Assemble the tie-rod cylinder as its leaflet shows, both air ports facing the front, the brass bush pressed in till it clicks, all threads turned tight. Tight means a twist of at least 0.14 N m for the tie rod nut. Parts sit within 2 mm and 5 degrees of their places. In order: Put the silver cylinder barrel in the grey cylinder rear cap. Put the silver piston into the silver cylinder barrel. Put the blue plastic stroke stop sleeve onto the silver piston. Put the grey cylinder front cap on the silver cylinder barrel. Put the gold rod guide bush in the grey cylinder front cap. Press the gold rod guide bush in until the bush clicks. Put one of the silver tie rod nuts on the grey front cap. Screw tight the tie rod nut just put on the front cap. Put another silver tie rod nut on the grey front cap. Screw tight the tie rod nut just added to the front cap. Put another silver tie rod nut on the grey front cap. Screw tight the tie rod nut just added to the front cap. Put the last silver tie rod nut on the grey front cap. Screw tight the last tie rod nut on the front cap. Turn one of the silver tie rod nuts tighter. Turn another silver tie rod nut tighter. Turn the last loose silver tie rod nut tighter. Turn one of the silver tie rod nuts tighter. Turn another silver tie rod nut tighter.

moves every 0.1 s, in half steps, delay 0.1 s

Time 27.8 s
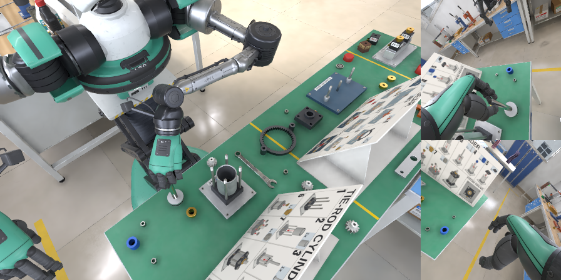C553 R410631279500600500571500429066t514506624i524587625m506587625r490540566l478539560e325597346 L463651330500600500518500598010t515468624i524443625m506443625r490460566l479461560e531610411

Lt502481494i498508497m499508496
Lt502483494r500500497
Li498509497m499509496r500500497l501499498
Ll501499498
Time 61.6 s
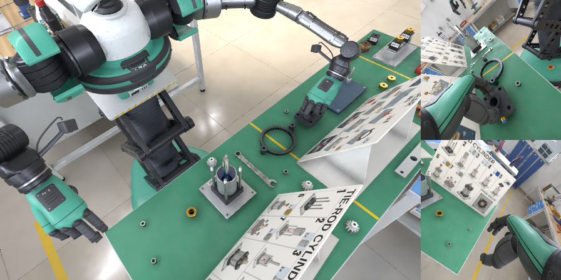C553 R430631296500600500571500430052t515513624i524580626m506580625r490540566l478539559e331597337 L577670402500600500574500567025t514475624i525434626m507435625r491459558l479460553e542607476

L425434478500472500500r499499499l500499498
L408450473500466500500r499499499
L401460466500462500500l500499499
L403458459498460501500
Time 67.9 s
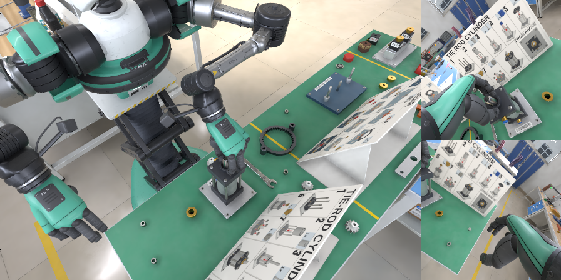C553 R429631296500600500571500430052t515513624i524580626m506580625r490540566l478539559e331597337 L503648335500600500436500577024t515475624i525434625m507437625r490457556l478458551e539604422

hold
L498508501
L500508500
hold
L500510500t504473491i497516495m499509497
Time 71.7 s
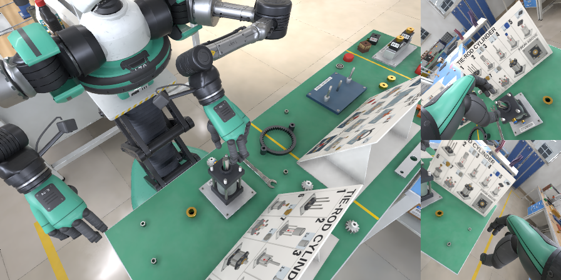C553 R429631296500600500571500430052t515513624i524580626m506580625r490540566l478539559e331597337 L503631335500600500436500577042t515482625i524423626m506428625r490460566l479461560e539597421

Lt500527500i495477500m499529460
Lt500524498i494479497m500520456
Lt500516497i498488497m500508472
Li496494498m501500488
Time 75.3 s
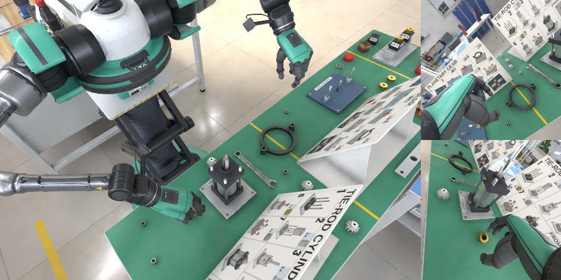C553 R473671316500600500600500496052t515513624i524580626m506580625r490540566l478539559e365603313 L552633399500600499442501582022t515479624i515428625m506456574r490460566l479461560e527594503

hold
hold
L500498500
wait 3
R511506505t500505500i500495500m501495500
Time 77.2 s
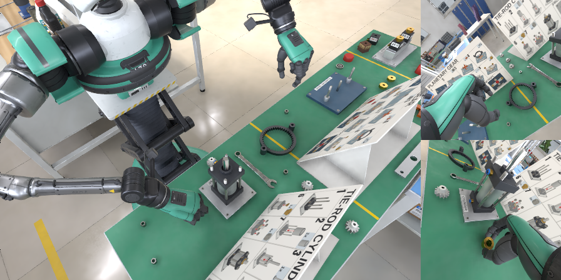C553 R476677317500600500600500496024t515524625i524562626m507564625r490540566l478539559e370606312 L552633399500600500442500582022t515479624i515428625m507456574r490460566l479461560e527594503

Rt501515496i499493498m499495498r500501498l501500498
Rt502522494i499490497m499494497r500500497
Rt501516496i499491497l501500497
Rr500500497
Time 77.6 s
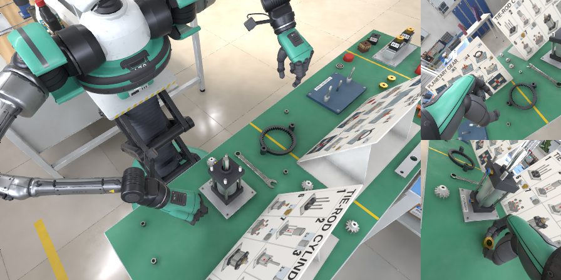C553 R476678317500600500600500496022t515526624i524562626m506564625r490540563l479540557e370606312 L552633399500600500442500582022t515479624i515428625m507456574r490460566l479461560e527594503

Ri498491497r500500497l500500498
Rl500500498
Rt502515496r500500497l500500498
R500494500
R500474500r500501497l500501498
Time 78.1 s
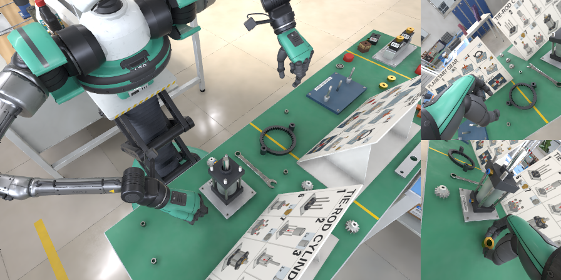C553 R476677317500600500600500496022t515526624i524562626m506564625r490540560l479540554e370606312 L552633399500600500442500582022t515479624i515428625m507456574r490460566l479461560e527594503

R501450502
R508424504500506500500e496470498
R514408509500512500500r500501498l500501498e505464496
R526400516500522500500t501516496i498490497e518466494
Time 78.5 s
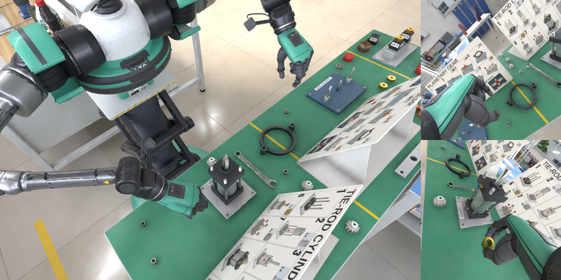C553 R478662318501600500600499491022t515526624i524562626m506564625r490541557l478541552e370601312 L552633399500600500442500582022t515479624i515428625m507456574r490460566l479461560e527594503

R534398522501530502500t502518495i498489497m500492497e531466492 L500500500
R541398525500536503500t502520494i498488496m500491496r499502499e550462491
R544402527498538501500t502521494e563460491
R550406531498542501500e578454495
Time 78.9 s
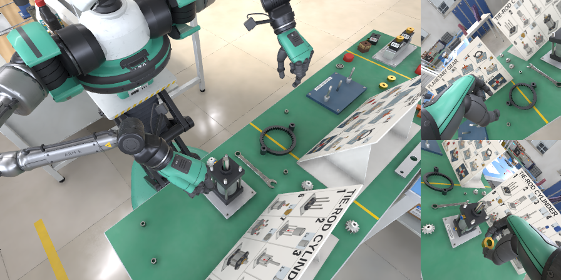C553 R486641324500600500594500467021t515526624i524561626m506564625r490543556l478541551e379593310 L552633399500600500442500582022t515479624i515428625m507456574r490460566l479461560e528594503

R555410534498548501500e593448501
R560414535497554500500
R560428538498554501500
R548462532500542500500
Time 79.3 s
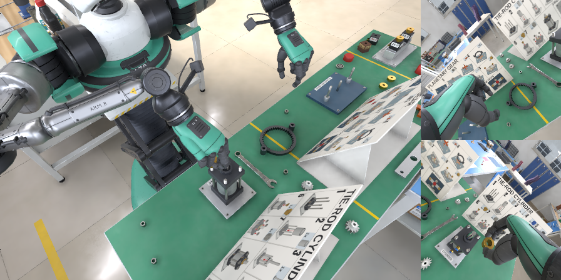C553 R498623331500600500575500434021t515526624i524561626m506563624r490543556l478541551e401582312 L552633399500600500442500582022t515479624i515428625m507456574r490460566l479461560e528594503

R534496522499530498500
R517520510500516500500
R504524502t501515496i498491497m500495498
R498518501500500500500
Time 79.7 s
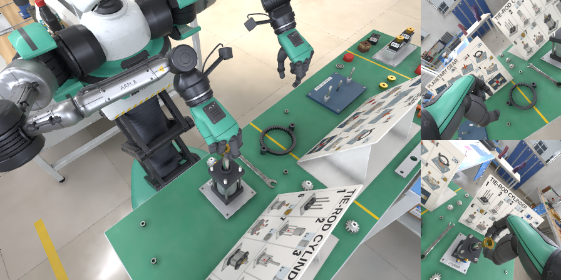C553 R503626334500600501565501424022t515526624i524561626m506564625r490543556l478541551e409581314 L552633399500600500442500582022t515479624i515428625m507456574r490460566l479461560e528594503

hold
Rm500494498
R500498500
hold
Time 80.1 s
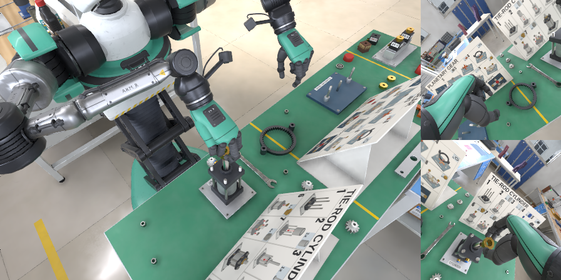C553 R503626335500600500565500424022t515526624i524562626m506564625r490543556l478541551e409582314 L552633399500600500442500582022t515479624i515428625m507456574r490460566l479461560e528594503

hold
hold
R504512499
R508522501
R506522501
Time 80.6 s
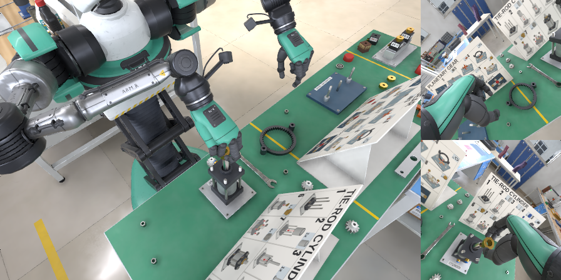C553 R503628334500600500565500424022t515526624i524562626m506564625r490543556l478541551e410583314 L552633399500600500442500582022t515479624i515428625m507456574r490460566l479461560e528594503

R502516499e500500500
R500516500
R498514501
hold
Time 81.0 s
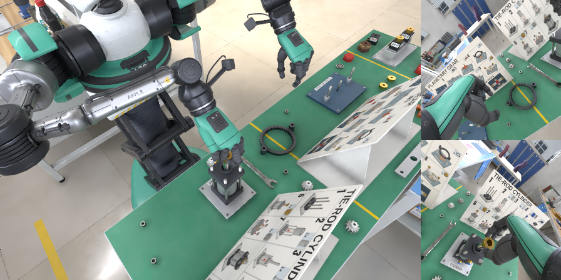C553 R504632335500600500565500424022t515526624i524562626m506564625r490543556l478541551e410584314 L552633399500600500442500582022t515479624i515428625m507456574r490460566l479461560e528594503

hold
hold
hold
R500516500
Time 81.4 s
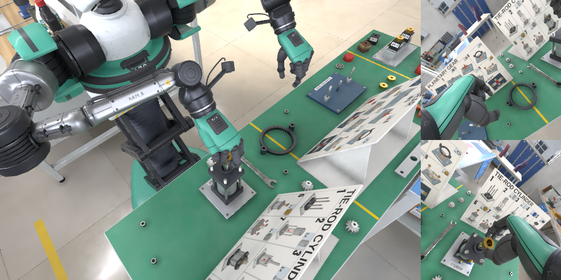C553 R504633335500600500565500424022t515526624i524562626m506564625r490543556l478541551e410584314 L552633399500600500442500582022t515479624i515428625m507456574r490460566l479461560e528594503

R500534500
R500542500
R500538500
R500530500
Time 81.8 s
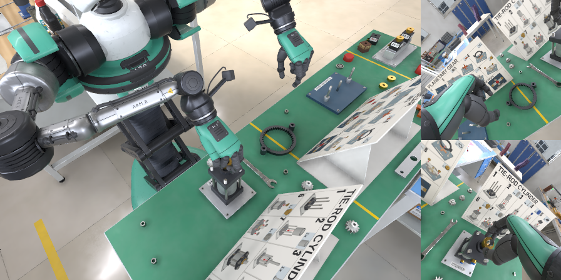C553 R504640334500600500565500424022t515526624i524562626m506564625r490543556l478541551e411587314 L552633399500600500442500582022t515479624i515428625m507456574r490460566l479461560e528594503

R498520501
R499514498t503518495
Rt503517496m500495498
hold
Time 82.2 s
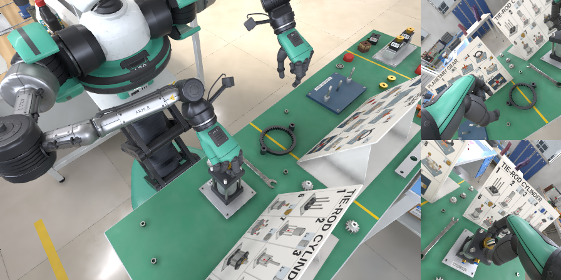C553 R504643335500600500565500424022t515525624i524561625m506563625r490543556l478541551e411589313 L552633399500600500442500582022t515479624i515428625m507456574r490460566l479461560e528594503

hold
Rt501512497i499494498m500496499
R500498500t500504499i500498499m500499499
Rt500499500i500501500m500501500
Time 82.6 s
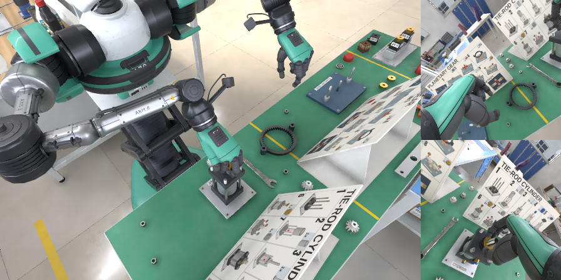C553 R504643335500600500565500424023t515524624i524562625m506564625r490543556l478541551e411589313 L552633399500600500442500582022t515479624i515428625m507456574r490460566l479461560e528594503

Rt500499500i500501500m500501500
R500498500t500498500i500502500m500502500
Rt500498500i500502500m500503500
R500498500
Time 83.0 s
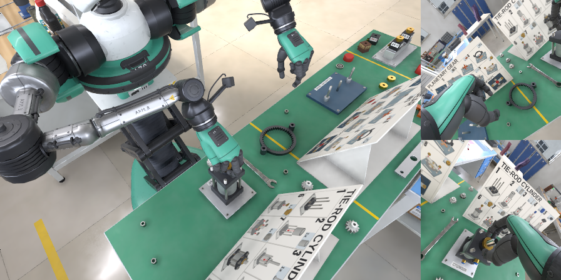C553 R504643335500600500565500424028t515522624i524564625m506566625r490543556l478541551e411589313 L552633399500600500442500582022t515479624i515428625m507456574r490460566l479461560e528594503

hold
R500498500t500501500i500503500m500501500r500499502l500499501
R498488501t500503500i500504500m500501500r501497503l501497503
R494478502r500499505l501498505
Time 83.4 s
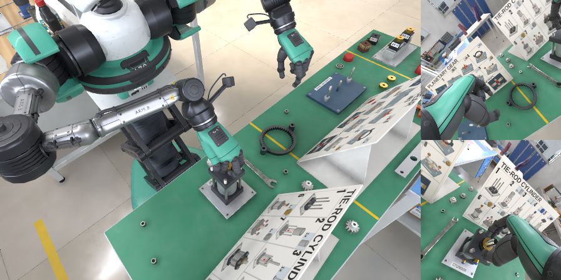C553 R504642335500600500565500424030t515522624i524567625m506568625r490542557l478540552e411588314 L552633399500600500442500582022t515479624i515428625m507456574r490460566l479461560e528594503

R494474502r500499503e497480502
R497478502m500501501r500500502e496484501
R497486502r500501504l500500502
R498496501r500500504
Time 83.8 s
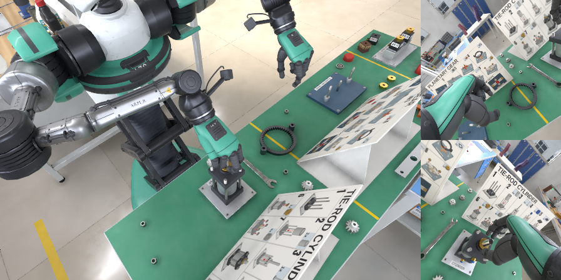C553 R503637335500600500565500424029t515524624i524568626m506569626r490541562l478539557e410586314 L552633399500600500442500582022t515479624i515428625m507456574r490460566l479461560e528594503

Rl500500502
hold
R500500500t500503500i500497500m500496500r500499502l501500502
Rt500505500i500494500m500494500
Rt500505500
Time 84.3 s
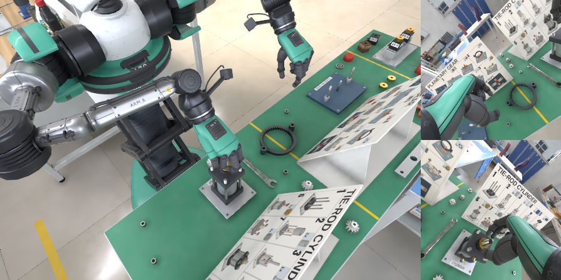C553 R503638335500600500565500424024t515526624i524566626m506566626r490540566l479539559e410586314 L552633399500600500442500582022t515479624i515428625m507456574r490460566l479461560e528594503

Rt500505500i500494500m500494500
Rt500504500
Rt499500500i500499500m500499500
Rt500509497i499495498m500495497r500500499l500500499
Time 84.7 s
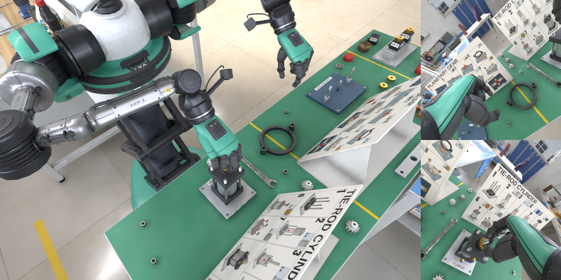C553 R503638335500600500565500424011t515533624i524559625m506559624r490540566l479539559e410586314 L552633399500600500442500582022t515479624i515428625m507456574r490460566l479461560e528594503

Rt500502500i499500500m500500499r500500499l500500501
R500500500r500501500
R500502500t501504499i499498499m500499500l501500500
R500504500t502514495i499492497m500493497r500500497l500500497
R500510500t502517494i499491497m500492497r500500497l501500497
R500516500t501513496i499493498m500494498r500500497
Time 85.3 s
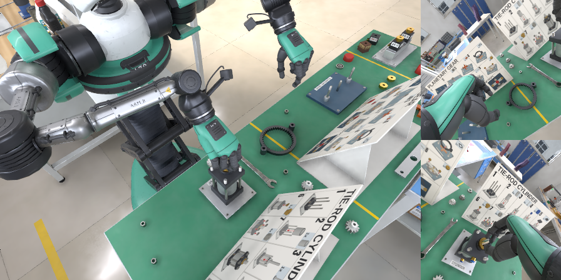C553 R503638335500600500565500424008t515535623i523559625m506558624r490541564l479539558e410586314 L552633399500600500442500582022t515479624i515428625m507456574r490460566l479461560e528594503

R498520501r500500497l501501497
R499526498
R499526498t502510497i499495499m500496499r500500497
R500524500t502508498i499496499m500498499r500500497l500500498
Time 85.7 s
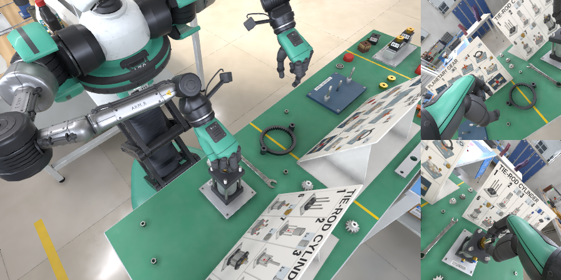C553 R503641335501600500565500424008t514534624i523558625m506557624r490540561l479540555e410588313 L552633399500600500442500582022t515479624i515428625m507456574r490460566l479461560e528594503

R498522501t502505498i500498499m500499500l500500498
Rt502504499i500499500m500501500r500501497l500500498
Rt501500500i500501501m500502501r499501499l500501499
Rt501503500i500500501m500501501r499501501l500501501
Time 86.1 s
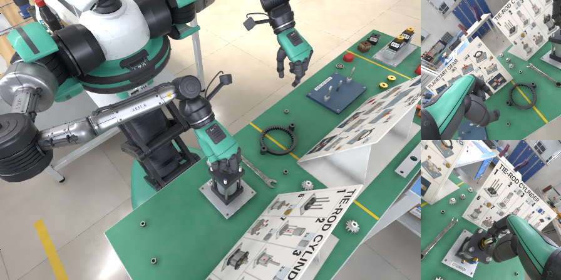C553 R503641335502600500565499424009t514533624i523557624m506557624r490541558l479540553e410588313 L552633399500600500442501582022t515479624i515428625m507456574r490460566l479461560e528594503

R498522501t502508498i500498500m500498500
R497528500501504504500t502512497i500497499m500496499r500501500l500501500
R496534501501508504500t502510497i500498499m500498499r500501498l500500498
R497538502501512504500t502507498i500499500m500499500
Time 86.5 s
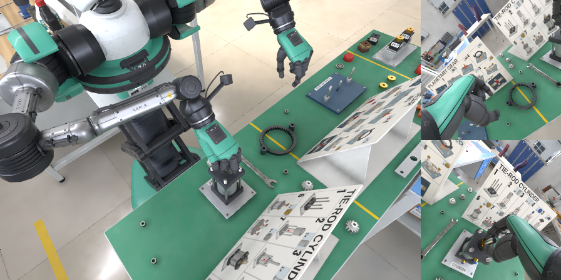C553 R503642335502600499564498423008t514533624i523556624m506556624r490542559l478541553e411588314 L551633399500600499442501582022t515479624i515428625m507456574r490460566l479461560e528594503

R497542502502516503500t502506499i500500501l500500499
R497542502504518505500t502508498i500499501m500499500
R497542502503518508500t503513496i499498500m500496499
R496542501503512508500m500497499r500501499
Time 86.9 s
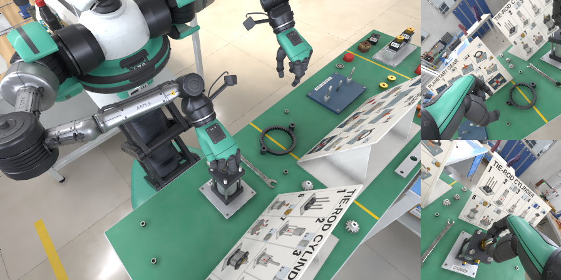C553 R504642335503600499554497416008t512532624i523555623m506557624r490542557l478541552e414589315 L551633399500600499442501582022t515479624i515428625m507456574r490460566l479461560e528594503

Rt505512497l500500499
hold
Rt505514496i500498500m500496499
R496536501t504511497m500497499
R496516501t501504499i500499500m500499500e500496500
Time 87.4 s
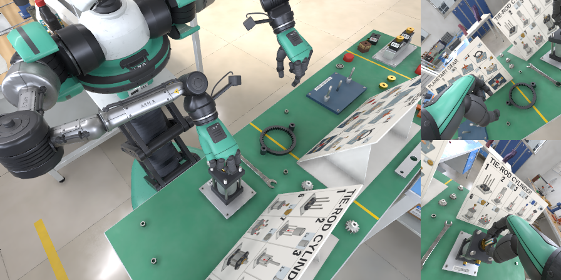C553 R504642335502600499551498414008t511533623i523555623m507557623r490543556l478541551e414589315 L551633399500600499442501582022t515479624i515428625m507456574r490460566l479461560e528594503

R496490501t500499500i500501500m500501500e498486501
R497460502t499498500i500501500m500501500e497478502
R498434501t500498500i499501500m500502500e495470504
R498440501t500498500i500502500m500502500
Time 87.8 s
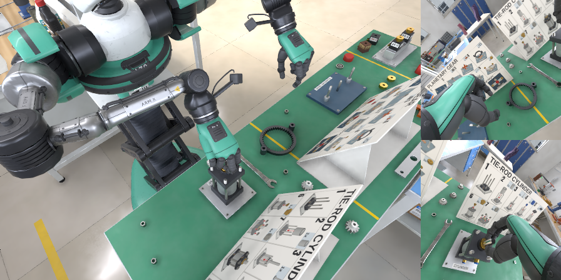C553 R503637335500600500551500414012t511531624i524557624m507558624r490543556l478541551e414584315 L552633399500600500442500582022t515479624i515428625m507456574r490460566l479461560e528594503

R498462501t501494500i500507500m500507500r500499502l500500501
R500482500t502492501i501512501m500511501r500500503l500499503
Rt503493500i500512501m500510501r500498505l501499503
Rt503496500i500508501m500507501r500499503l501498505
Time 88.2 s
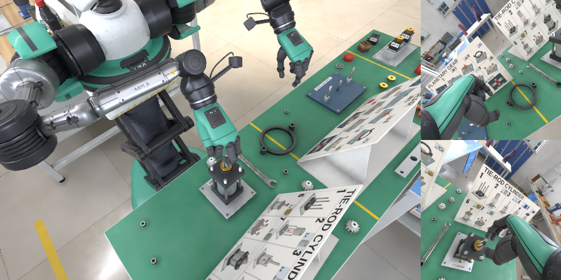C553 R503629335500600500551500414026t512525624i524565624m507567624r490543558l478541553e414582316 L552633399500600500442500582022t515479624i515428625m507456574r490460566l479461560e527594503

Rt502498500i500504501r500497504l501500503
Rr500498504l500500503
Rl500500503
Rr500500502l500500502
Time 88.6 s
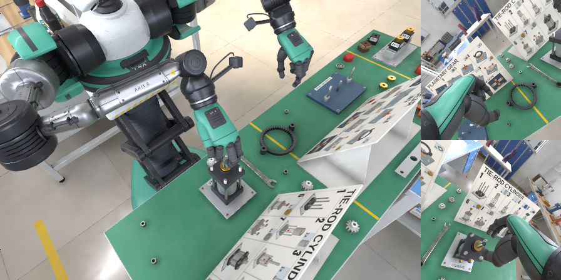C553 R503629335500600500551500414035t515522624i524571625m507571625r490539564l478540557e414582316 L552633399500600500442500582022t515479624i515428625m507456574r490460566l479461560e527594503

R500502500r500501502
R500502500l501500501
hold
hold
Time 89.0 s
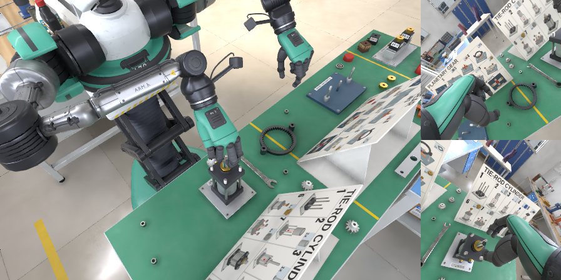C553 R503630335500600500551500414035t515522624i524571625m507571625r490540566l479540559e414582316 L552633399500600500442500582022t515479624i515428625m507456574r490460566l479461560e527594503

Rt500499501i500502501
Rt500492502i498511502m499492496
Rt500480501i495522501m498476477
Rt501472499i495529498m499474462
Rt500474497i494524496m498483461
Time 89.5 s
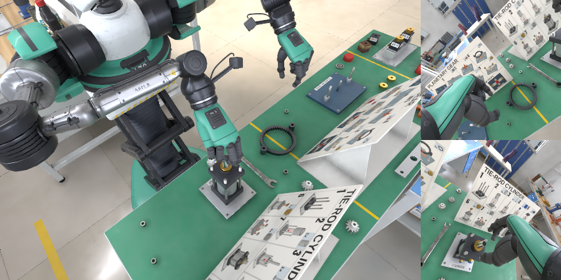C553 R503630335500600500551500414057t515499625i521596626m504546596r490540566l479540559e414582316 L552633399500600500442500582022t515479624i515428625m507456574r490460566l479461560e527594503

Rm500493475l500499500
Ri496505498m501498489
Rm501499494
Ri499500500m501500495
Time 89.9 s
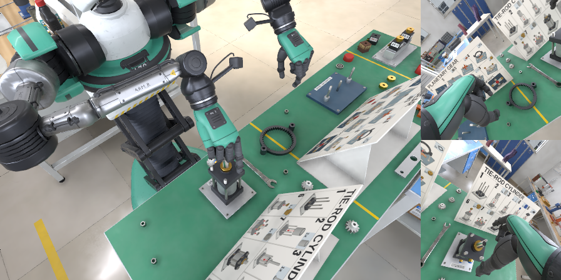C553 R503630335500600500551500414071t515488623i515606623m506543577r490540566l479539559e414582316 L552633399500600500442500582022t515479624i515428625m507456574r490460566l479461560e527594503

hold
hold
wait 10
R484490492t501511502i500489502 L497514480502504496500
R463484480500496500500t501516502i500483502 L495532456506508491500
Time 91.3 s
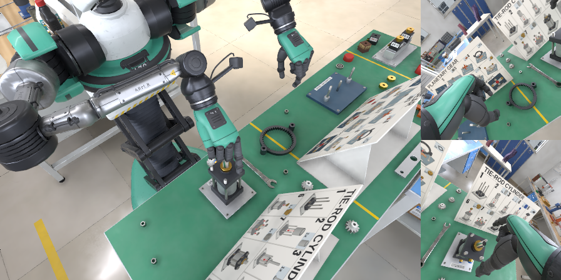C553 R503630335500600500551500414071t515488623i515605624m506543575r490540566l479539559e413582315 L552633399501600500443501582022t515479624i515428625m507456574r490460566l479461560e529594502

R438490463502494499500t500516501i500484501 L492550434509514489500
R417500451502492499500t500511500i500488500e399506477 L490560418509516486500
R407504447500492500500t500510500i500489500e384508483 L489566411509518481500e550532406
R405504448500492500500t500512500i500488500e381516493 L491568410509518481500e543530404
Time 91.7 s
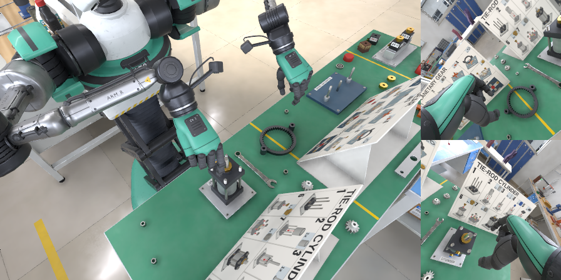C553 R488628326500600500555500417044t515506625i515586625m506543574r490540566l479539559e392584311 L551645384510599506452500587022t515479624i515428625m507456574r490460566l479461560e539600485

R406504450501492502500t500513500i500488500e380520501 L491566410507518480500e534530401
R406504450501492502500t500510500i500495500e378524513 L489568411507518480500
R406504450501492502500t500498500i500499500e379522524 L489568411506518481500
R405506448503492500500t501513497i502483496m500500498r500500499l500500499 L489568414506518481500
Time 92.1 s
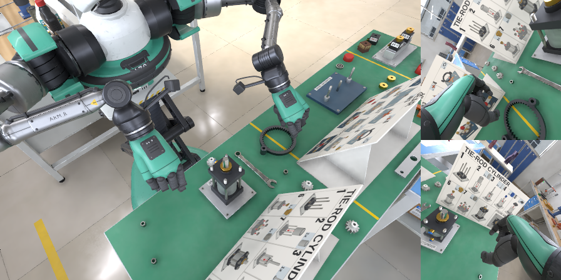C553 R465629314500600500561500421025t515519625i515575625m506543574r490540566l479539559e366588314 L549661362526596510465499594022t515479624i515428625m507456574r490460566l479461560e545607463

R405504448503492500500t500500499i500498500m500501500r500500501l500500501 L491562427504516482500
R408504449500492500500t500510499i500492499r500500499l500501500 L494556445502512486500
R410504452500492500500t499497501i498507502m500500501r500500501l500500501 L499544471
R414504454500492500500i499504501 L500532493
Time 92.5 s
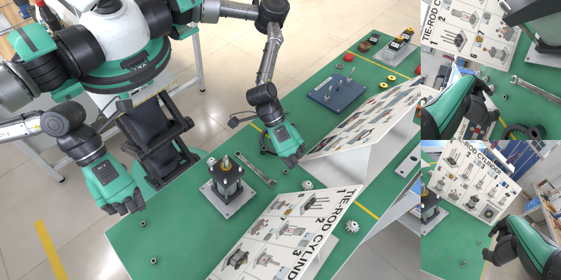C553 R445630302500600500566500424016t515525624i515567625m506544574r490540566l478539559e343594325 L548673350536593511474499597022t515479624i515428625m507456574r490460566l479461560e544613450

R417502454500492500500 L501516502499500498500
R421502456500494500500i500502500 L501506502
R429504460501494502500
R438504466501494502500
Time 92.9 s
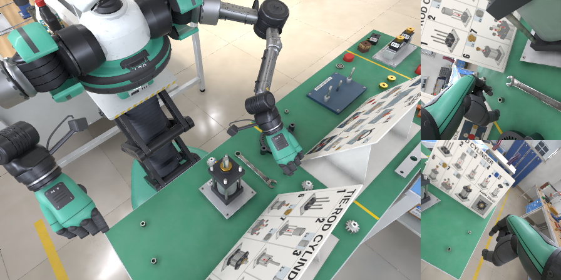C553 R428631293500600500569500428021t515522624i515572626m506543574r490540567l478539560e331597337 L548676350536593510474500597022t515479624i515428625m507456574r490460566l479461560e544614450

R455502476500496500500e477512527
R471500484e487512517
R487500492
hold
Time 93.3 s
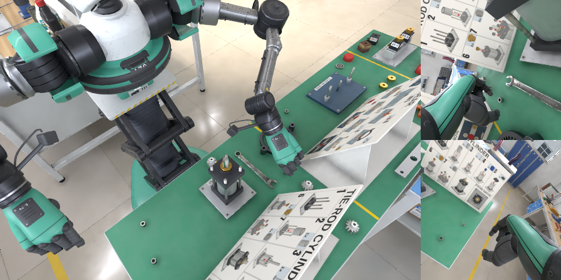C553 R421631289500600500571500429021t515522624i515572625m506543574r490540567l478539560e328599342 L548676350536593510474500597022t515479624i515428625m507456574r490460566l479461560e544615450

R500500500
hold
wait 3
L499510496500504500500t500495500i500505500
L499522491500508500500
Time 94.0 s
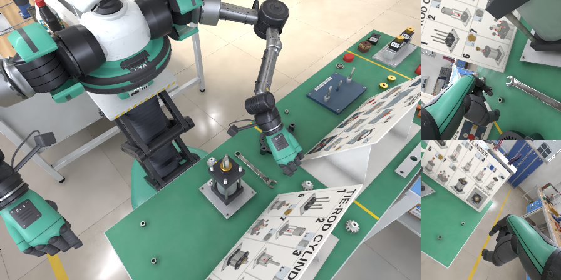C553 R421631289500600500571500429021t515522624i515572625m506543574r490540567l478539560e328599342 L548676350536593510474500597022t515479624i515428625m507456574r490460566l479461560e544615450

L499528491500506500500
L498526494500504500500t501492498i501508498m500500499r500500499l500500499e498504494
L499522498t500499500i500501500m499500500
L500516500t501494499i501508498m500500499
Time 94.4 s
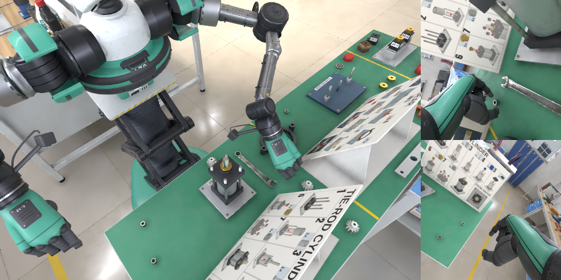C553 R421631289500600500571500429021t515522624i515572625m506543574r490540567l478539560e328599342 L548682349537593509478499598010t515471623i516436624m507456574r490460566l478461559e544616449

L501510502t501487497i502514496m500500497r500500497l501500498
Lt500503501i499496501m500500501r500500501l500500501
L501506502i498491502r500500501
Lt501509502i498487503m500500502
